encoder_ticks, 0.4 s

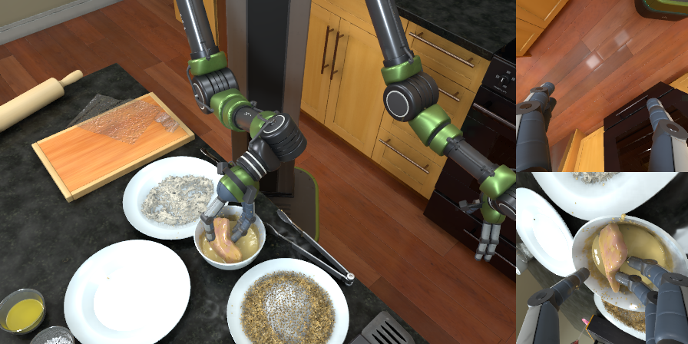R joints -33 26 90 -66 -91 -107, 647 -48 993, 41 -27 -87, -49 73 -47, 45, tips 0 -27 145, 12 44 146, -12 26 147. L joints 41 32 53 -28 -115 -46, 442 594 775, 0 0 -100, -100 0 0, 126, tips 0 75 145, 12 -74 147, -12 -74 147. Torso joints 623. Camera 1198 56 1809, -66 -4 -75, -7 100 1
1673,2339,3071,1293,1017,834,45,0,-27,145,12,44,146,-12,26,147,2511,2413,2653,1735,741,1527,126,0,75,145,12,-74,147,-12,-74,147,623

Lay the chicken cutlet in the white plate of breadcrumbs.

1691,2225,3196,1332,1169,932,44,0,-27,145,12,44,146,-12,26,146,2511,2413,2651,1735,742,1528,126,0,75,145,12,-74,147,-12,-74,147,623
